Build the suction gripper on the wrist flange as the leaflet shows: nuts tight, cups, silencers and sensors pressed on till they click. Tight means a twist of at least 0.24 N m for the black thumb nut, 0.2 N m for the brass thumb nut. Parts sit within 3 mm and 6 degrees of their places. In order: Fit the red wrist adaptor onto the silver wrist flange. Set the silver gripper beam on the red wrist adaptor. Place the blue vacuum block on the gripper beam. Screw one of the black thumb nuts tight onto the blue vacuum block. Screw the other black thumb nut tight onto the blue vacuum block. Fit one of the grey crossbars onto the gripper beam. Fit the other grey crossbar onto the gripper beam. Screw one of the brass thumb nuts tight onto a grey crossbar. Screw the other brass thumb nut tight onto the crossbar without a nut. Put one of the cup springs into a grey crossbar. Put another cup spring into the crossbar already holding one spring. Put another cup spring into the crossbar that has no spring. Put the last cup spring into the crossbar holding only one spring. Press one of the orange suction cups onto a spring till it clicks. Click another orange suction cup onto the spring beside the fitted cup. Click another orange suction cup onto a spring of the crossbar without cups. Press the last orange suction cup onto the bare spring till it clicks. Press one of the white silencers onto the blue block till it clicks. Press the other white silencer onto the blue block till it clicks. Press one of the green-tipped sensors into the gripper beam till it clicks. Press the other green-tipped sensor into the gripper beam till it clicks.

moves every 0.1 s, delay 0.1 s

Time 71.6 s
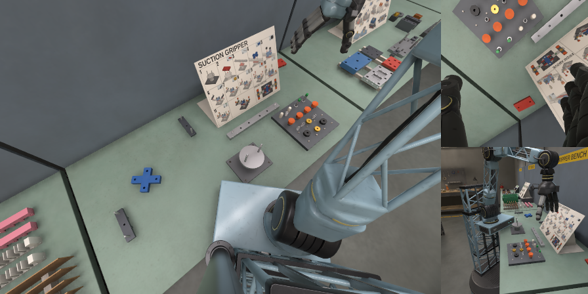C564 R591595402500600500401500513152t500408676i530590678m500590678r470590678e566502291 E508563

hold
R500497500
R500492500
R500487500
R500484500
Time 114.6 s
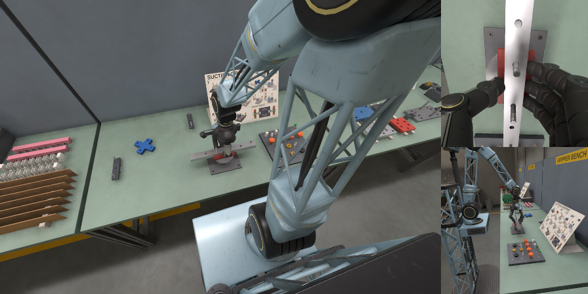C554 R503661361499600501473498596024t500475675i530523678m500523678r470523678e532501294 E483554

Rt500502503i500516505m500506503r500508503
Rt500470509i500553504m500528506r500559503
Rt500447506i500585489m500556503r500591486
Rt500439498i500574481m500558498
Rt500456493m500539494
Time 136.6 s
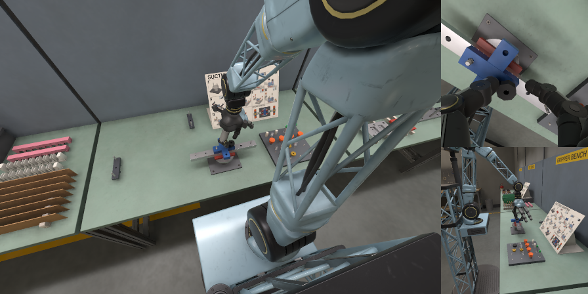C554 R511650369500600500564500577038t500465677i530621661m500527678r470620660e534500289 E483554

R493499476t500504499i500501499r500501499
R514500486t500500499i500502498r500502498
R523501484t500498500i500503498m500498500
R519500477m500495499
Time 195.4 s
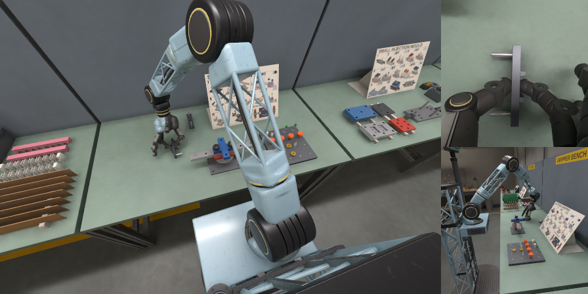C554 R437679379510593465404500473006t500486675i530595676m500515677r470608671e499537352 E483554

hold
hold
hold
hold
R500500500
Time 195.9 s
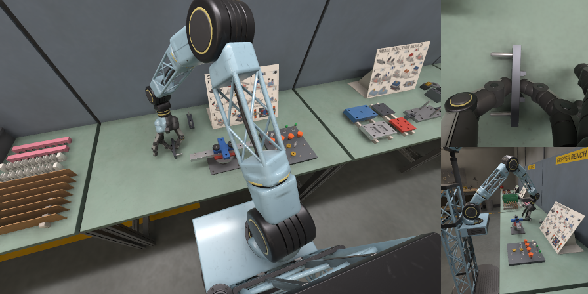C554 R437679379509594466403500474006t500486675i530595676m500515677r470608671e499536352 E483554

R500502500t500513494i500499500m500479490
Rt500505498i500499500m500493497
Rt500499500i500501500m500500501
Ri500501500m500501500
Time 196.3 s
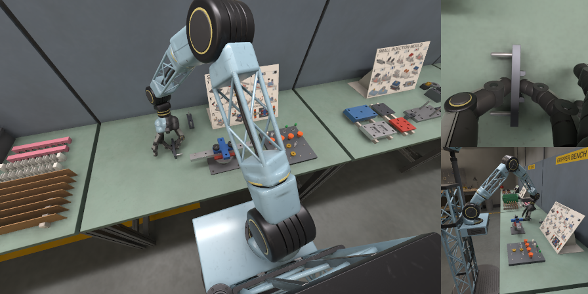C554 R437680379509594466403499474009t500484676i530595676m500516678r470608671e499537352 E483554

hold
Rt500499500m500501500
Rt500497500m500503500
Rt500492500i500509495m500507500r500506496
Rt500487500i500517491m500510500r500507495
Rt500488500i500520488m500510500
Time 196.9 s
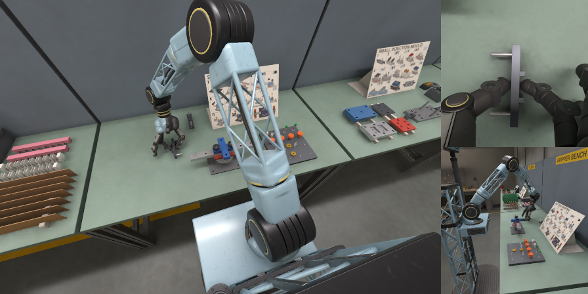C554 R437680379509594466403500474019t500479676i530600674m500521678r470610669e499537352 E483554

Rt500492500i500517488m500506500r500506496
Ri500512490r500505496
Ri500509493r500506495
R500499500r500509493
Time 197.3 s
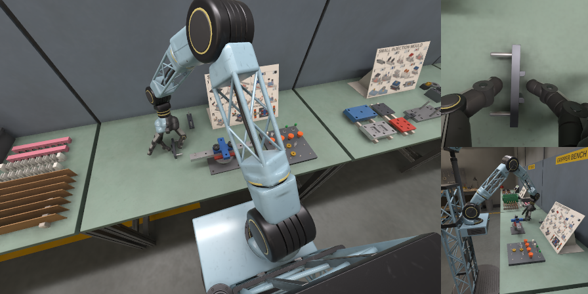C554 R437680379509594466403500474036t500470676i530620660m500528678r470616664e499537352 E483554

Rr500508493
R500499500
R500499500
Rr500503497
R500498500
R500494500
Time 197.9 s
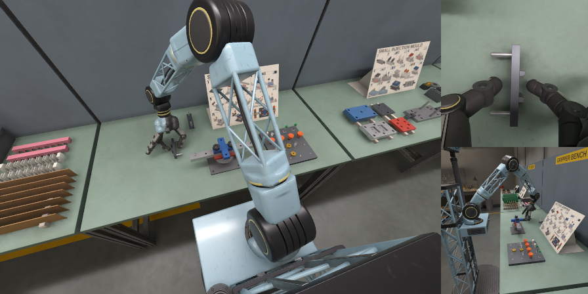C554 R437679379509594466403500474036t500469676i530624657m500529678r470622659e499537352 E483554

R500490500t500498500m500502500
R500484500t500494500m500506500
R500482500t500491500m500509500
R501487500t500489500m500511500
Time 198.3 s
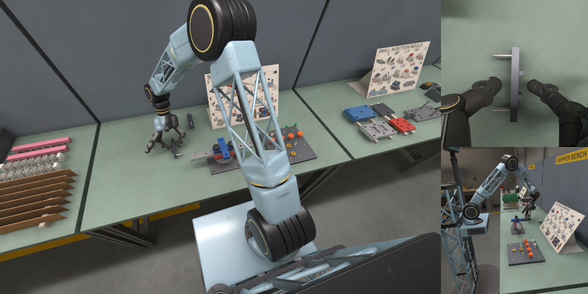C554 R437675379509594466403499474040t500467676i530624657m500531678r470622659e500535350 E483554

Rt500488500m500511500
Rt500488500m500511500
Rt500488500m500511500
Rt500488500m500512500
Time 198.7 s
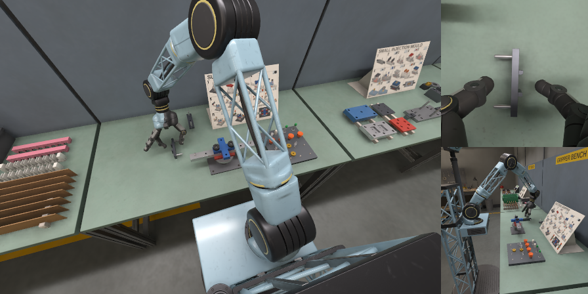C554 R437672379509594466403499474066t500455676i530624657m500544678r470622659e501533349 E483554

Rt500488500m500512500
Rt500488500m500512500
Rt500487500m500511500
R500498500t500487500m500511500
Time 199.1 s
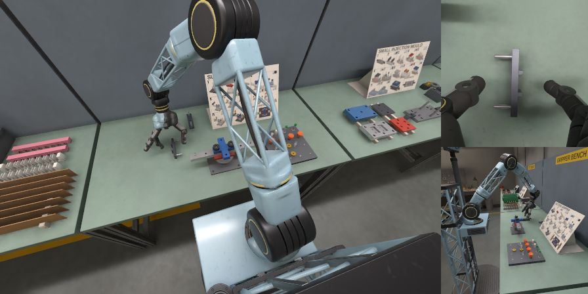C554 R437672379509594466403500474093t500441676i530624657m500558678r470622659e501533349 E483554

R500493500t500487500m500511500e499494500
R500486499t500487500m500510500e499487500
R500480499e499481500
R500476500t500495500e500478499
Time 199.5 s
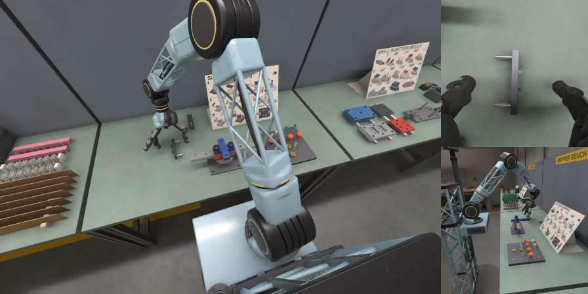C554 R437672379509594466403500474122t500426676i530624657m500571678r470622659e501533348 E483554

R500474500t500499500e501477499
R500476500e500478500
R501479500e499479501
R500478500e499478500
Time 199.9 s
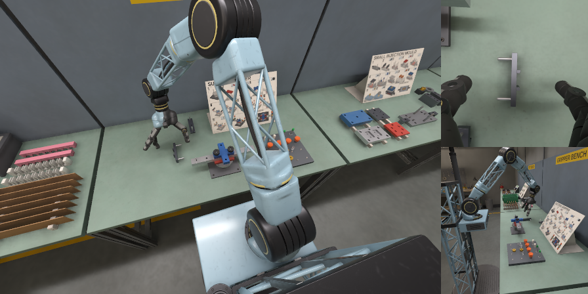C554 R437670379509594466403500474129t500422676i530624657m500574678r470622659e502532348 E483554

R500477500e500478500
R500478500e500479501
R501479500e500479501
R501478500e500479500
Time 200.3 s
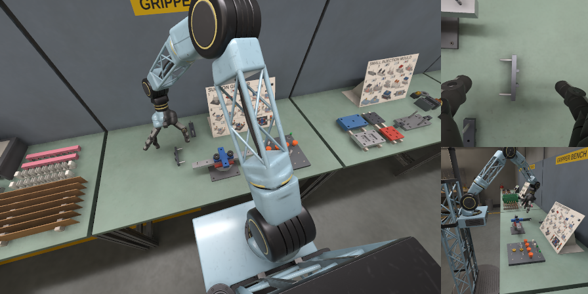C554 R437670379509594466403500474129t500422676i530624657m500574678r470622659e502532348 E483554

R500479500e499480500
R500479500e499480500
R500480500e499480501
R500479499e500479501
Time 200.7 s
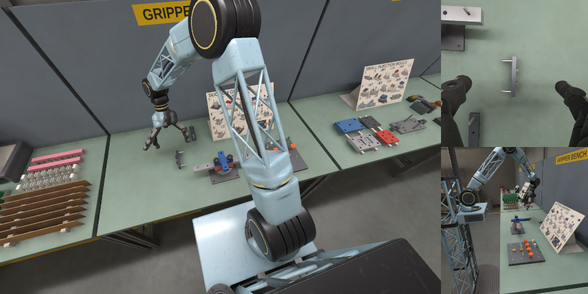C554 R437670379509594466403500474129t500422676i530624657m500574678r470622659e502532348 E483554

R500479499e500479501
R500481500e499480501
R500486500e498483503
R500493500e498491503
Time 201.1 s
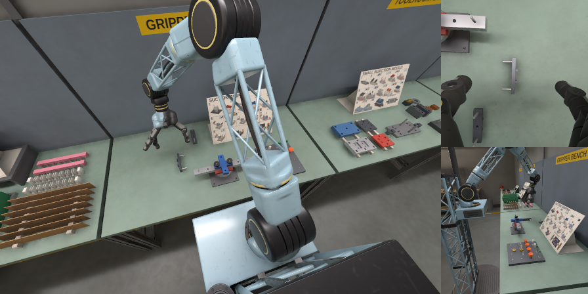C554 R437671379509594466403500474129t500422676i530624657m500574678r470622659e502532348 E483554

hold
hold
hold
hold
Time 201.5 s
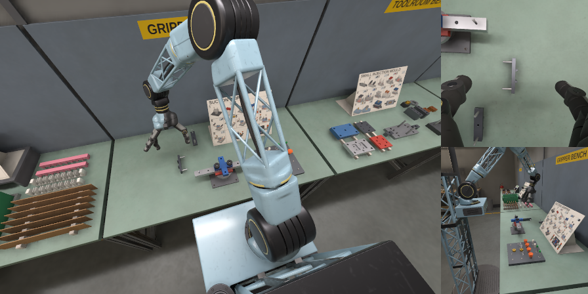C554 R437673379509594466403500474129t500422676i530624657m500574678r470622659e501533349 E483554

R501508500503490501500
R501517499506480502500
R500525497509472504500
R500528497510467506500
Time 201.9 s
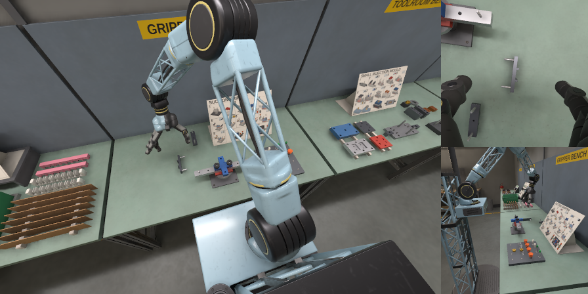C554 R437676379512595471408499461129t500422676i530624657m500574678r470622659e500534349 E483554

R501529497510465507500
R501530497509465509500
R501530497508465510500
R502530498507465511500
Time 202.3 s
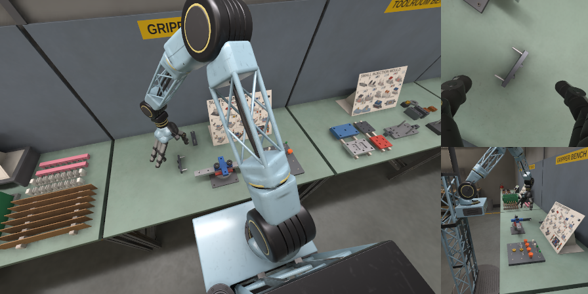C554 R437688379512599490437499422129t500422676i530624657m500574678r470622659e498535349 E483554

R503531499505465512500
R503531499504465512500
R503531499502465513500
R503530499501466513500
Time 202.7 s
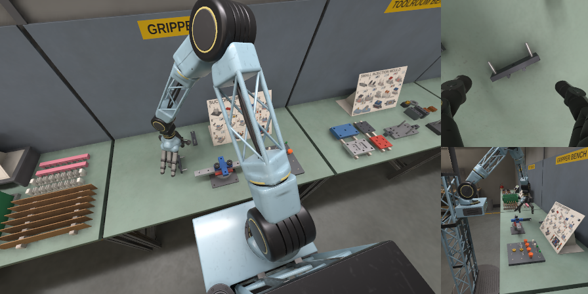C554 R438701378498600500483500401129t500422676i530624657m500574678r470622659e501538354 E483554

R503525500499473511500
R502517500499481508500
R501509500499490504500
hold
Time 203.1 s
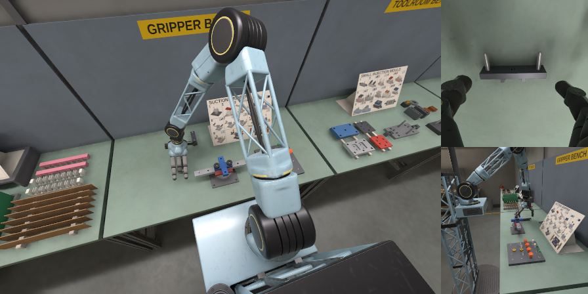C554 R438712378484599496524500403129t500422676i530624657m500574678r470622659e511547366 E483554

R500500500500500501500
hold
hold
R500505501
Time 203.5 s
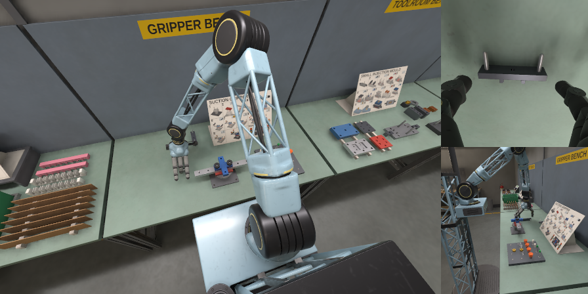C554 R438712378483598496527500404129t500422676i530624657m500574678r470622659e513548367 E483554

R499511501499499501500
R499514501
R500513501
R499512500
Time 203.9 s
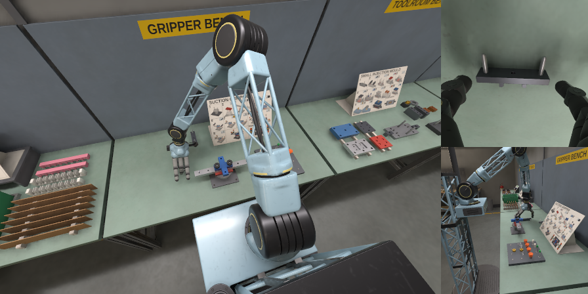C554 R438716378482598494528500404129t500422676i530624657m500574678r470622659e513551370 E483554

R499512500
R500510501
R500506500
hold
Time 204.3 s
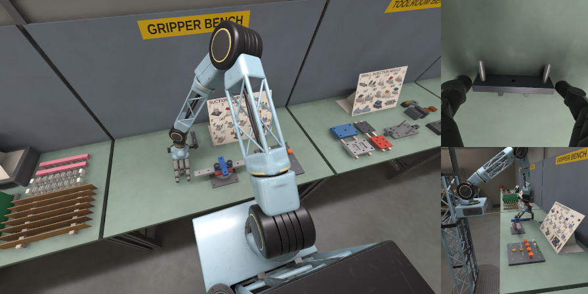C554 R437721378482598494528500404129t500422676i530624657m500574678r470622659e510555371 E483554

hold
hold
Rt500503500m500499500r500502498
Rt500506500m500496500
hold
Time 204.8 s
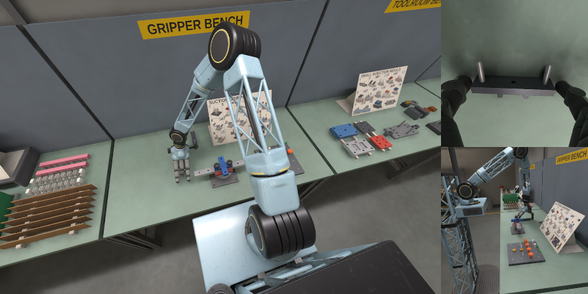C554 R437722378482598495528500404127t500424676i530624657m500574678r470622660e509555371 E483554

Rm500496500r500503497
Rt500498500m500496500
Rt500497500m500496500
Rm500495500
Rt500503500
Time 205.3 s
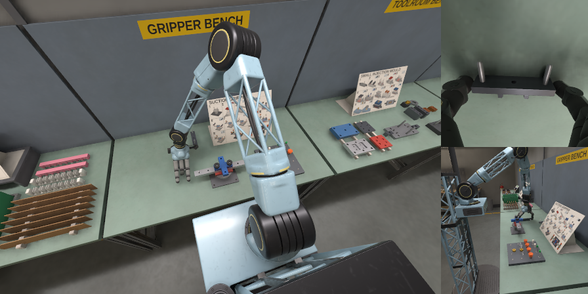C554 R437722378482598495528500404120t500425676i530624657m500568678r470621661e509555371 E483554

Rt500510501i500497502m500488501r500501499
Rt500516501i500493506m500479501r500497502
Rt500516501i500493506m500476500r500494505
Rt500518501i500492506m500474500r500493505
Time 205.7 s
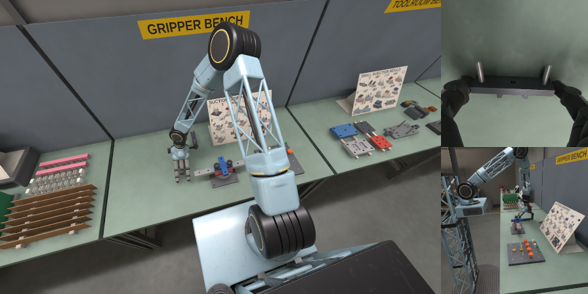C554 R437722378482598495528500404114t500428676i530620661m500566678r470616664e509555371 E483554

Rt500517501i500492506r500495503
Ri500492506r500496503
Ri500492505r500493504
hold
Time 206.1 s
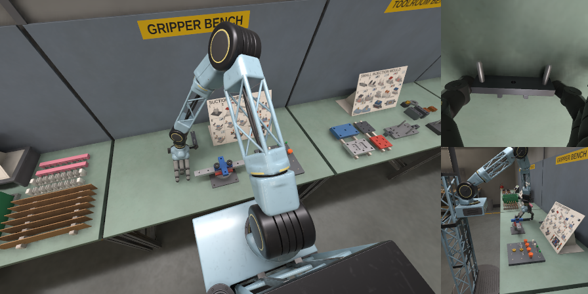C554 R437722378482598495528500404114t500428676i530611668m500566678r470610669e509555371 E483554

Rr500497502
R500500500i500495503r500495502
Ri500493503
hold
